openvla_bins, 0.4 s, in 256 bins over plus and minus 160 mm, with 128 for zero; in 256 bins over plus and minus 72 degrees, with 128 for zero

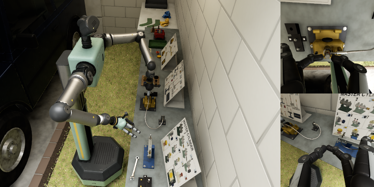R -54 219 1510, 73 24 63, 39 61 -69, 0, tips 0 -10 144, 23 93 137, 0 4 146, -23 91 138. L 78 16 1946, -2 76 65, -15 64 -75, 18, tips 0 19 129, 23 -100 131, 0 -17 131, -23 -96 135. Base. Camera 1398, 3 -76 -65

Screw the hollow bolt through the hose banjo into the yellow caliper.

128 128 128 128 128 128 0 128 128 128 128 128 128 128 128 128 128 128 128 127 127 129 130 66 75 37 128 128 128 128 128 128 128 128 128 128 126 127 128 128 128
